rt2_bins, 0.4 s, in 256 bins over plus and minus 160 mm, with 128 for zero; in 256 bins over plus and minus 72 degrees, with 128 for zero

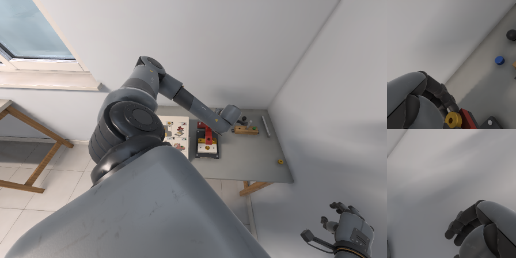R 468 -237 1005, 48 0 -88, 88 0 48, 36, tips 17 20 123, 26 73 125, 6 73 124, -13 40 66. L 508 323 928, -14 14 -98, -71 -71 0, 19, tips 17 -30 123, 25 -66 124, 6 -65 124, -13 -40 63. Base. Head 50 55. Camera 96 55 1536, 37 44 -82, 77 -64 0

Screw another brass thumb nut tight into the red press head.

0 128 128 128 128 128 128 159 128 128 128 128 128 128 128 128 128 128 128 128 127 129 128 128 128 57 245 127 133 131 128 126 129 128 126 129 128 128 126 128 128 128 128 128
